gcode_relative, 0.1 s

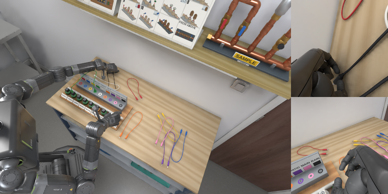R 512 30 1083, 6 68 -73, 100 -9 0, 8, tips 17 31 106, 18 63 108, 6 43 74, -10 40 66, -21 39 60. L 642 549 859, 9 37 -92, -99 11 -5, 6, tips 17 -32 106, 18 -62 108, 7 -43 74, -10 -40 66, -21 -39 60. Base. Camera 435 -480 2035, 28 49 -83, 93 -35 10

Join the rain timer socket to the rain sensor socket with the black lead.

T1 G91 G1 X0.0 Y0.0 Z0.0 A0.0 B0.0 C0.0 S7.8
T2 G91 G1 X-0.3 Y-0.3 Z-0.1 A0.0 B0.0 C0.0 S0.0
